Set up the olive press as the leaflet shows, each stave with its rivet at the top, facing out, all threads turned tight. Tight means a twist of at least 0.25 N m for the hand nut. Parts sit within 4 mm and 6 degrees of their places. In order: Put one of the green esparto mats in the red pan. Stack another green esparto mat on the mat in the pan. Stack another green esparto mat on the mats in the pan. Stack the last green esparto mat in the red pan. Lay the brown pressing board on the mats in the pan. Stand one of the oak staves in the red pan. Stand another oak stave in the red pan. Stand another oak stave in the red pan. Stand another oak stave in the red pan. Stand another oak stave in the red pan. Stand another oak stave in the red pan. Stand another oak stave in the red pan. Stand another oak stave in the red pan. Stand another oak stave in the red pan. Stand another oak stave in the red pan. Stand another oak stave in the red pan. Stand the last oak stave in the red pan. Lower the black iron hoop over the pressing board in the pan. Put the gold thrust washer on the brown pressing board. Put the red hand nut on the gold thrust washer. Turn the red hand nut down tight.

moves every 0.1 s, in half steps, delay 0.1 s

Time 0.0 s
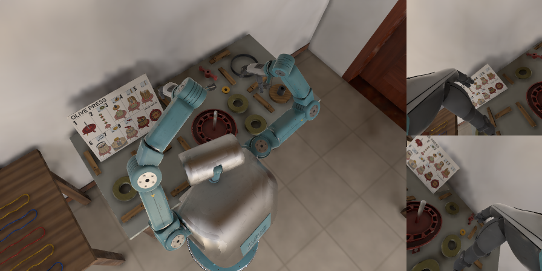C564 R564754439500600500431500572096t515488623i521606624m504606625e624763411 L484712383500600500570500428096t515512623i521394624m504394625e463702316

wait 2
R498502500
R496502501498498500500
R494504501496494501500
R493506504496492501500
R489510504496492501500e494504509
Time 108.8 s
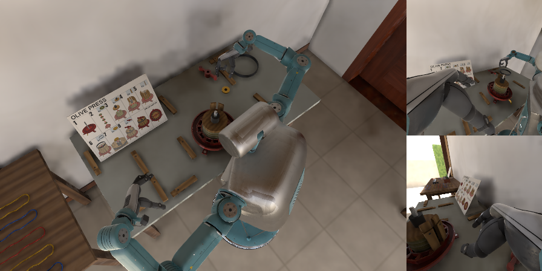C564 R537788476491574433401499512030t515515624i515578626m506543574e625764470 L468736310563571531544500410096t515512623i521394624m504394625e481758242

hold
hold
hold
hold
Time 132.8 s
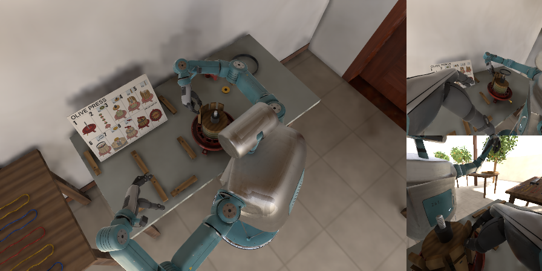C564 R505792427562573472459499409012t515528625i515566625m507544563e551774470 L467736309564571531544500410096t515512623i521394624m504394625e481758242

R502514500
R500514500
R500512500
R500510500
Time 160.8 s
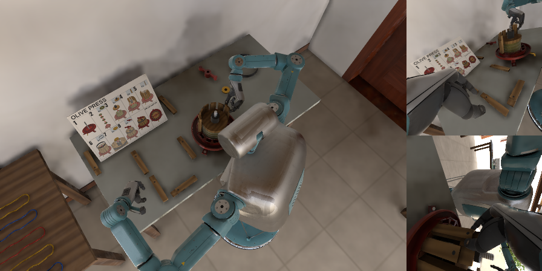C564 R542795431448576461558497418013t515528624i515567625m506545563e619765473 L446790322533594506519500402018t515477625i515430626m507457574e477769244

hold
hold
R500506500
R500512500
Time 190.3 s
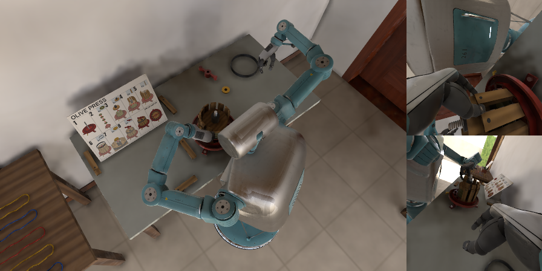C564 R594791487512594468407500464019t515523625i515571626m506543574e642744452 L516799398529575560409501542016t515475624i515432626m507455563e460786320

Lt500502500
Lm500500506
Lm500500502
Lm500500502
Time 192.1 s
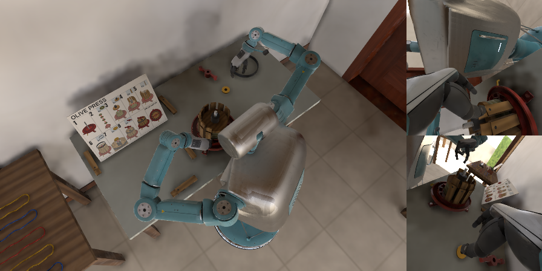C564 R554794482506599490413501451031t515515625i515579626m506543574e632752464 L510786380517579558404501526020t515477624i515428626m506457574e455777305

R387518487517490511500 L483494436482466502500
R387518487517490511500 L481496437482466502500
R387520487517488513500 L481496437482466502500e508472421
R389522486517488513500 L481498439484466499500e514472419
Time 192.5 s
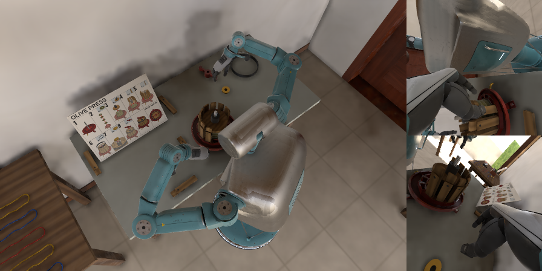C564 R529798480499600502417500444031t515515625i515579626m506543574e616767474 L505785366501587550400501501020t515477624i515428626m506457574e455772289

R391524486517488513500 L481498439483466497500
R389526486517490513500 L481498437483466495500
R389528488515492511500 L481500437483466495500
R389532488510494508500 L481500439483466495500
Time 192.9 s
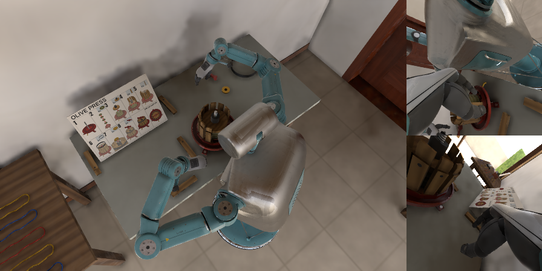C564 R506803477490599513422500437031t515515625i515579626m506543574e595780478 L501785353491592538403501475020t515477624i515428626m506457574e459767272

R392534490505496505500 L481502439483466495500
R392538490e403514483 L479502437482464493500
R392540492 L479502437484464491500
R392544492 L479502439484466491500
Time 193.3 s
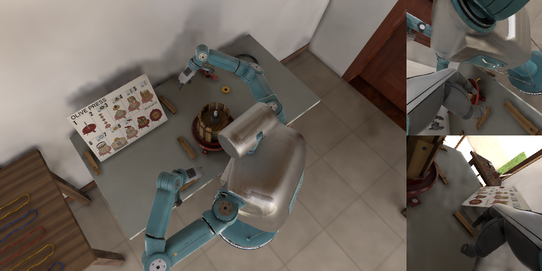C564 R482810475487598515424500435031t515515625i515579626m506543574e573786476 L497785339487596524413501451020t515477624i515428626m506457574e467765256

R396552491 L479504439486466491500
R398556492 L477504437485466489500
R413552494 L476504435485466489500
R434546495 L477504437487464488500
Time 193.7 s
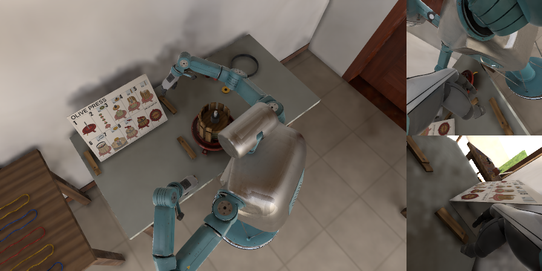C564 R460820472487598515424500435031t515515625i515579626m506543574e552787468 L492786325491599511428501431020t515477624i515428626m506457574e481764241

R459532500 L479504437489464486500
L479504437489466486500
L477506437489466486500e569494467
L476506435491466486500
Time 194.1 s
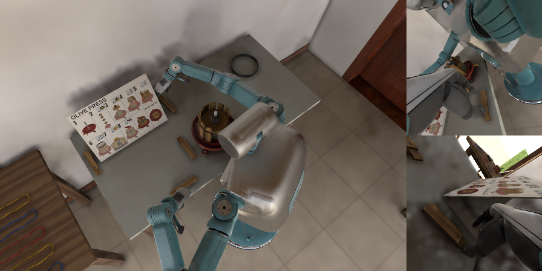C564 R453825471487598515424500435031t515515625i515579626m506543574e542786461 L488787311499600502448501415020t515477624i515428626m506457574e497761230

R500502502 L474506436493464485500
L476506435492464483500
L476506435492466483500
L476506435492466483500
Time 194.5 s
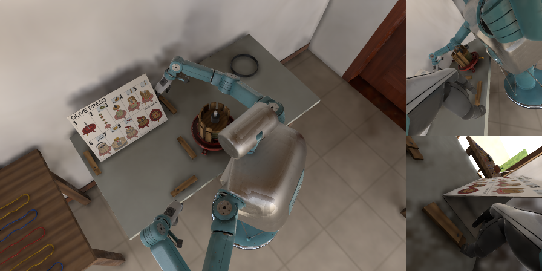C564 R453826472487598516424500436031t515515625i515579626m506543574e543787461 L484788297511599498472501404020t515477624i515428626m506457574e512759225

L476506433495466485500
L476506433497466484500
L476508433499464484500e536496497
L476508433499464484500
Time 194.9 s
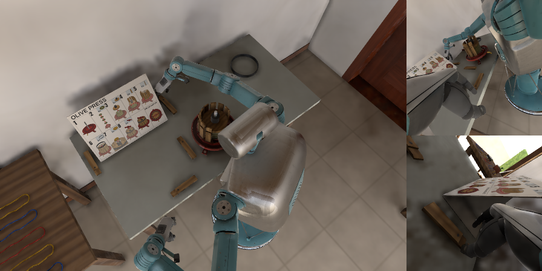C564 R453826472487598516424500436031t515515625i515579626m506543574e543787461 L478790282525597501501501400020t515477624i515428626m506457574e524757224

L480506441499468486500
L484504454500476488500
L490502471500486492500
L495502487
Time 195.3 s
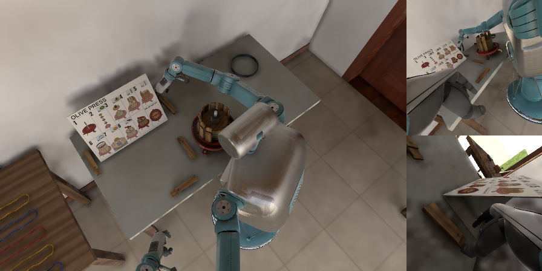C564 R453826472487598516424500436031t515515625i515579626m506543574e543787461 L476790272533594507518501402020t515477624i515428626m506457574e527756224

hold
hold
hold
R500516500t500502500i500498500
R500532498500498500500t500506499i500494499m500500499
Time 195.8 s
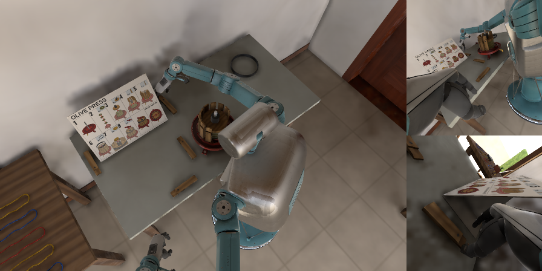C564 R453826472487598516424500436031t515515625i515579626m506543574e543787461 L475791271534594507519500402020t515477624i515428626m506457574e528756224

R498548498t500503500i500497500m500500501
R498552498t500503500i500497500m499500500
R500544500t500505500i500496500m500500498
R500526500t499500500i500499500m500501500
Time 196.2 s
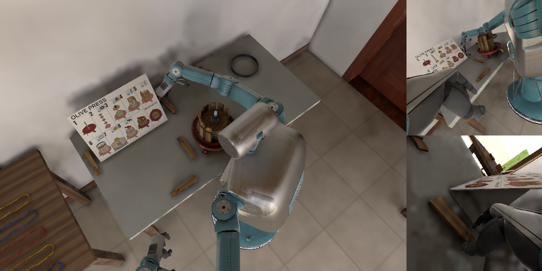C564 R453836471487598515424500435024t515519624i515574625m506543574e542790460 L475791271534594507519500402020t515477624i515428626m506457574e527756224

R500512500t500499500i500501500m500500501
hold
Rt500499500
Rt500503500i500497500
Rt500505500i500495500
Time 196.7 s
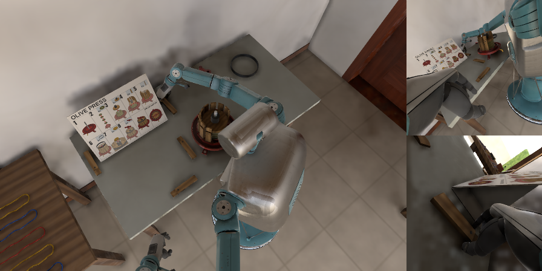C564 R453838471487598515424500435023t515520624i515574625m506543574e542791459 L475791271534594507519500402020t515477624i515428626m506457574e527756224

Ri500495500
Rt500504500i500495500
Rt500504500i500495500
Rt500504500i500495500
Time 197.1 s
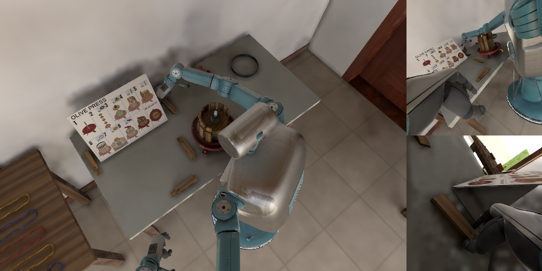C564 R453838471487598515424500435016t515525624i515568626m506543574e542791459 L475791271534594507519500402020t515477624i515428626m506457574e527756224

Rt500504500i500494500
Rt500502499i500496499
Rt500505499i500494498m500500497
hold
R500498500t500507499i501494499m500500497
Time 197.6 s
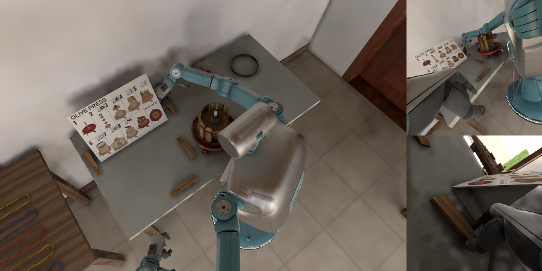C564 R453838472487598515424500435013t515526624i515565625m506543573e542791459 L475791271534594507519500402020t515477624i515428626m506457574e527756224

R502488498m500500497
R503474495m500500497
R509458492
R512446487m500500497
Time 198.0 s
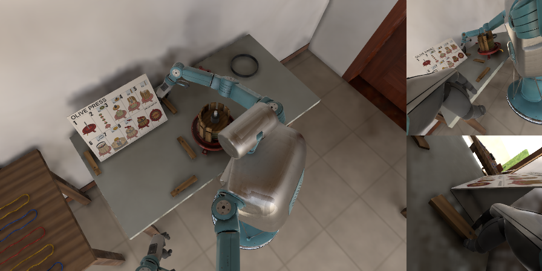C564 R453836471486598516424500435013t515527625i515566626m506543569e543791460 L475791271534594507519500402020t515477624i515428626m506457574e527756224

R515444483
R518448478e523486522
R523452473
R526454468
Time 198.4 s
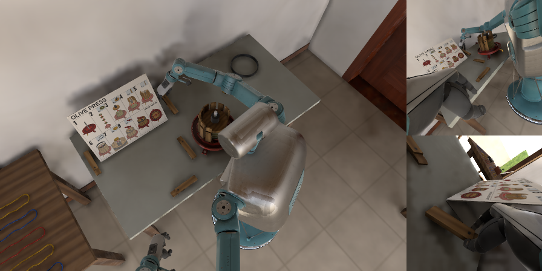C564 R456824468486598516424500435013t515527625i515566626m506544567e547789464 L475791271534594507519500402020t515477624i515428626m506457574e527756224

R530458465
R531466463
R528476470
R520484478
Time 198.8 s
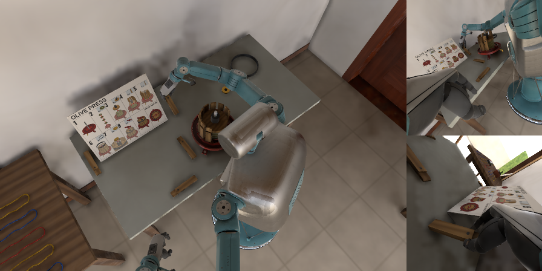C564 R462815461486598516424500435012t515527625i516565626m506543566e553788468 L475791271534594507519500402020t515477624i515428626m506457574e527756224

R510490488
R503496495
hold
hold
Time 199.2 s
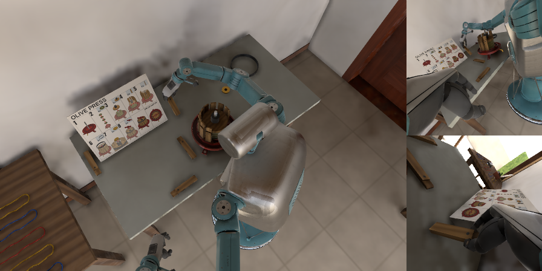C564 R465813457486598516424500435012t515527625i516565626m506543566e555788469 L475791271534594507519500402020t515477624i515428626m506457574e527756224

hold
Rt501507498i500493498m500501500
R500498500t501509497i501491497m500501498
R500496500i501490497
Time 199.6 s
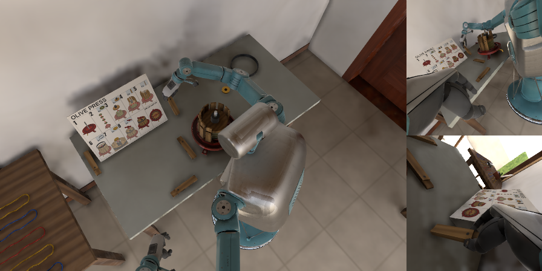C564 R465813458486598515424500435011t515528624i515565626m506544566e555788469 L475791271534594507519500402020t515477624i515428626m506457574e527756224

R500490500502500500500t501510498m500501498
R500476500502498502500m500501498
R502460498505496505500
R504446497513492512500
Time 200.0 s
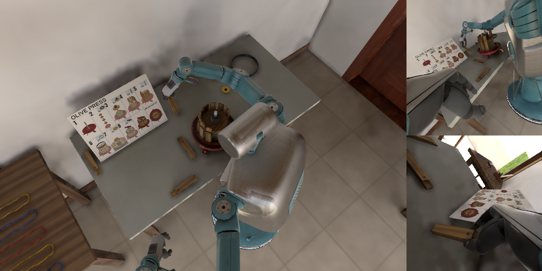C564 R465811458486598516424500435013t515527624i515564625m506545564e555787469 L475791271534594507519500402020t515477624i515428626m506457574e527756224

R504436497520488518500
R504434497523486524500
R504434497522484526500
R506436499522484526500
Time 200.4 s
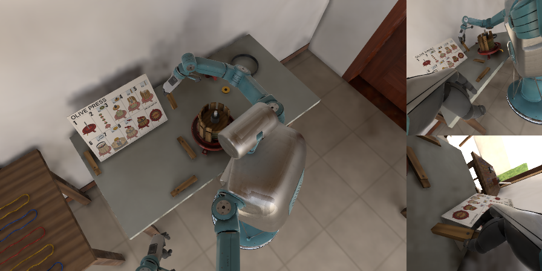C564 R465798457472592527430499429013t515527625i515565625m506545563e556783471 L475791271534594507519500402020t515477624i515428626m506457574e527756224

R505436497522484526500
R504436497520486527500
R504438497518486527500
R504452499515488523500e520490510
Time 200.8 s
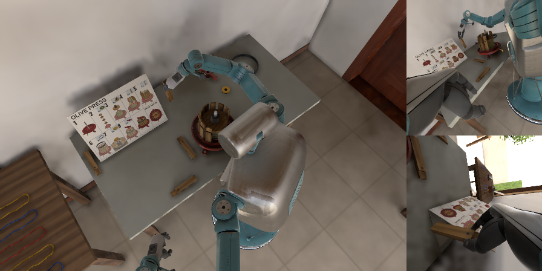C564 R465784457452580536438498421013t515527625i515565625m506545563e560781473 L475791271534594507519500402020t515477624i515428626m506457574e527756224

R502468500512492518500
R502484500506496509500
hold
R500500500
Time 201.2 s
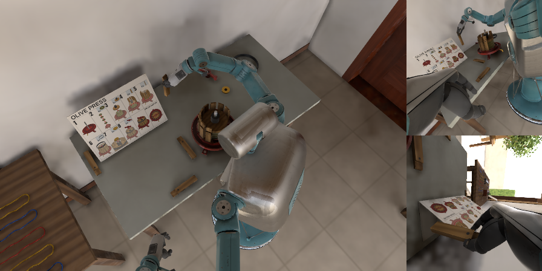C564 R465776457440570539444498417013t515527625i515565625m506545563e563779474 L475791271534594507519500402020t515477624i515428626m506457574e527756224

hold
hold
B499502497
B496506490
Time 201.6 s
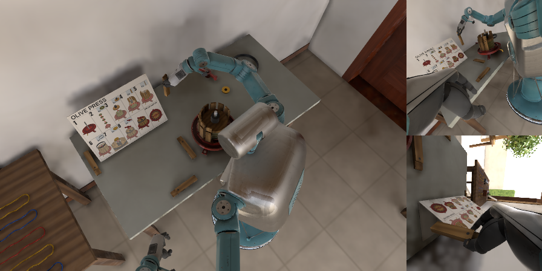C564 R466776457440570539444497417013t515527625i515565625m506545563e564779474 L475791271534594507519500402020t515477624i515428626m506457574e527756224

B491512480
B487518470
B483524459
B479529450
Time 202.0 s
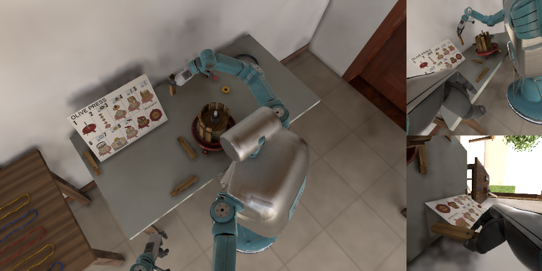C564 R478776458444570544437497423013t515527625i515565625m506545563e577779467 L471791272534594504510500401020t515477624i515428626m506457574e518756220

B476534443
B474538436
B472542430
B470544426
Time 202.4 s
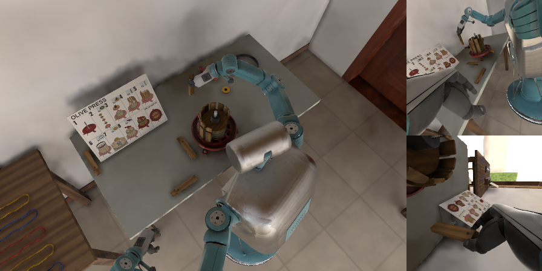C564 R504776457453570554423497436013t515527625i515565625m506545563e603780446 L462791276534594497491500400020t515477624i515428626m506457574e498756215

B469546424
B469547422
B469547422
B470545424
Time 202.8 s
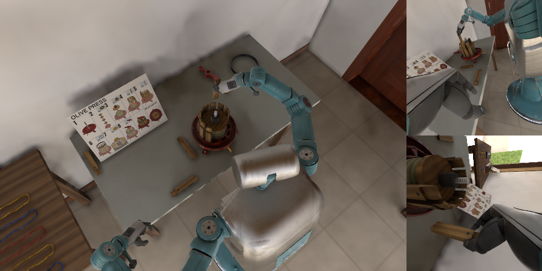C564 R532776449465570563411497454013t515527625i515565625m506545563e624780422 L453791281533594490470500405020t515477624i515428626m506457574e479756214

B471543427
B473541431
B475537437
B477533445
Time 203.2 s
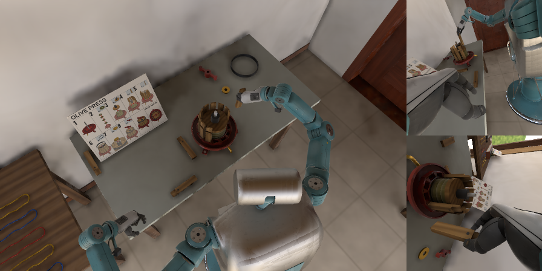C564 R559776436480570569403497474013t515527625i515565625m506545563e643780388 L445791289530594483450500413020t515477624i515428626m506457574e456756218

B480528453
B484522462
B488516472
B493510482
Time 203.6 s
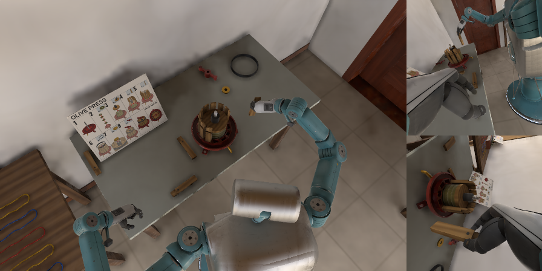C564 R575776423490570571401497489013t515527625i515565625m506545563e652780361 L441791295527594479438500422020t515477624i515428626m506457574e439756224

B497504492
hold
hold
hold
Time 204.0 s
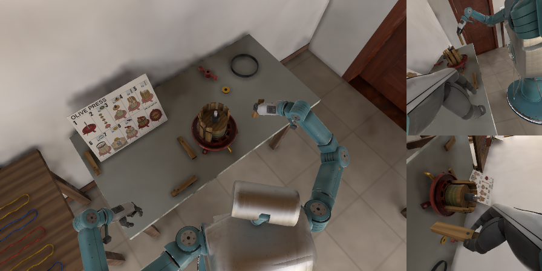C564 R577776422491570571401497490013t515527625i515565625m506545563e653780358 L441791295527594479437500422020t515477624i515428626m506457574e437756225

hold
hold
R495478495
R483456487
R462438473t500511497
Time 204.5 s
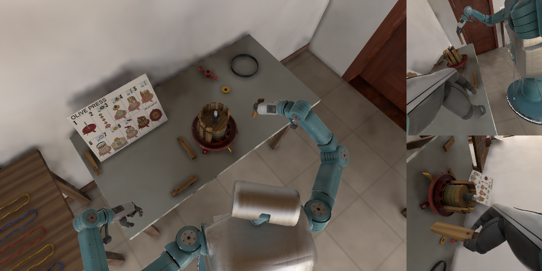C564 R575771421491570571401497490013t515527625i515565625m506545563e651777360 L441791295527594479437500422020t515477624i515428626m506457574e438756225

R440436459
R421450445
R412468439
R409488435
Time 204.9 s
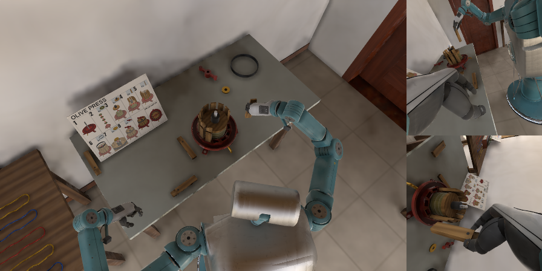C564 R560761411491570571401498490013t515527624i515565625m506545563e641770365 L441791295527594479437500422020t515477624i515428626m506457574e438756225

R407504434
R409520435
R412534439
R419554443500498500500
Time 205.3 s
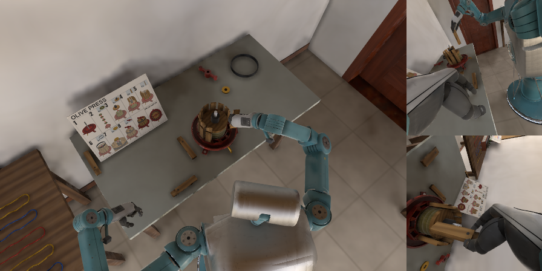C564 R541764397491570571401498490013t515527624i515565625m506545563e627770369 L441791295527594479437500422020t515477624i515428626m506457574e437756225

R429570451
R448586464
R463594479
R479580506
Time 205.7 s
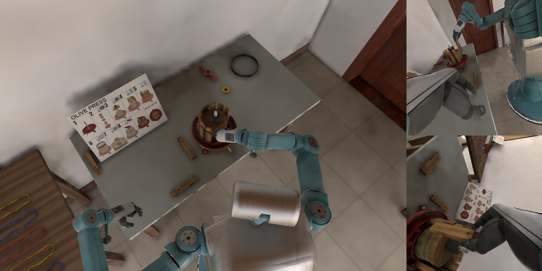C564 R530779389491570571401498490013t515527624i515565625m506545563e620776369 L440791295527594479437500422020t515477624i515428626m506457574e437756225

R488558529
R495538536
R498524529
R499512516
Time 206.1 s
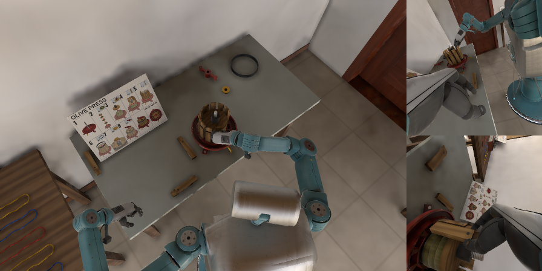C564 R527791395491570571401498489013t515527624i515565625m506545563e621784368 L441791295527594479437500422020t515477624i515428626m506457574e438756225

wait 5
R502498500
hold
hold
hold
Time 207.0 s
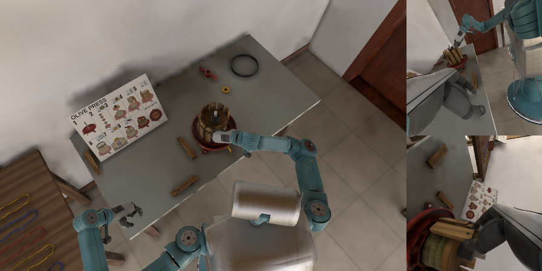C564 R527791396491570571401498489013t515527624i515565625m506545563e621785368 L441791295527594479437500422020t515477624i515428626m506457574e438756225

R498500502
R499502504
R499506504498500498500
R498508502
R498510500
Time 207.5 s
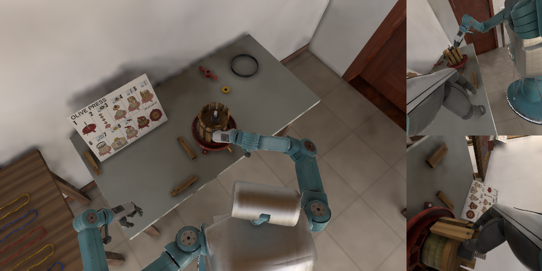C564 R527792397491570570401498489013t515527624i515565625m506545563e621785368 L441791295527594479437500422020t515477624i515428626m506457574e438756225

R500510500
R500512500
R500512500
R500512500
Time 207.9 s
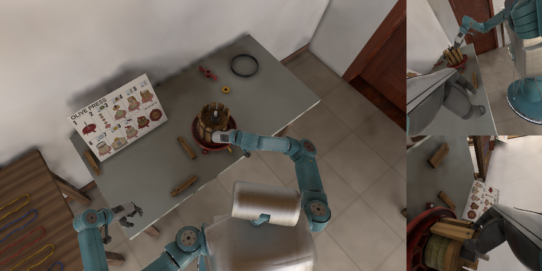C564 R527794397491571570401498489013t515527624i515565625m506545563e621786367 L441791295527594479437500422020t515477624i515428626m506457574e438756225

R500510500
hold
hold
hold
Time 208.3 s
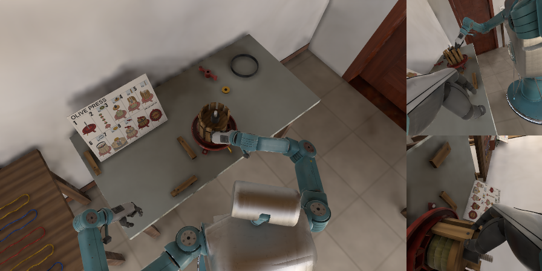C564 R527796397491571570401498489013t515527624i515565625m506545563e621787367 L441791295527594479437500422020t515477624i515428626m506457574e438756225

R500502500
R500506500
R500512500
R500516500
R500514500
